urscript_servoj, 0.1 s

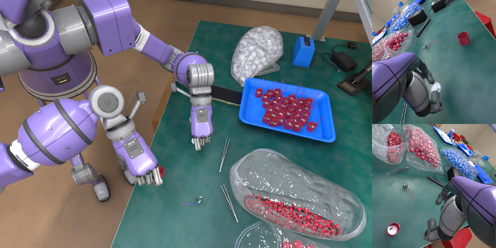R joints 115 9 -81 108 45 -99 86, 489 100 873, 0 0 -100, 100 9 0, 21, tips 17 22 107, 16 72 108, 6 44 74, -10 40 66. L joints 26 41 18 129 57 -85 -8, 420 300 776, -1 1 -100, -90 43 1, 9, tips 18 -29 107, 18 -63 108, 6 -44 67, -10 -42 59. Torso joints 304. Camera 777 36 1453, -51 32 -80, 52 85 1
servoj([2.0042, 0.1491, -1.4192, 1.8779, 0.7940, -1.7303, 1.5048]) # right
rq_move(198) # right
set_thumb([0.017, 0.022, 0.107]) # right
set_index([0.016, 0.072, 0.108]) # right
set_middle([0.006, 0.044, 0.074]) # right
set_ring([-0.010, 0.040, 0.066]) # right
servoj([0.4563, 0.7235, 0.3086, 2.2472, 0.9893, -1.4857, -0.1443]) # left
rq_move(230) # left
set_thumb([0.018, -0.029, 0.107]) # left
set_index([0.018, -0.063, 0.108]) # left
set_middle([0.006, -0.044, 0.067]) # left
set_ring([-0.010, -0.042, 0.059]) # left
set_torso([0.304])

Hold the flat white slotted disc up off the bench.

servoj([2.0031, 0.1495, -1.4197, 1.8777, 0.7936, -1.7291, 1.5047]) # right
rq_move(197) # right
set_thumb([0.017, 0.021, 0.107]) # right
set_index([0.016, 0.073, 0.108]) # right
set_middle([0.006, 0.043, 0.074]) # right
servoj([0.5784, 0.7227, 0.1610, 2.2113, 1.0061, -1.4867, -0.1886]) # left
rq_move(255) # left
set_thumb([0.018, -0.033, 0.105]) # left
set_index([0.019, -0.057, 0.105]) # left
set_middle([0.006, -0.045, 0.065]) # left
set_ring([-0.010, -0.043, 0.057]) # left
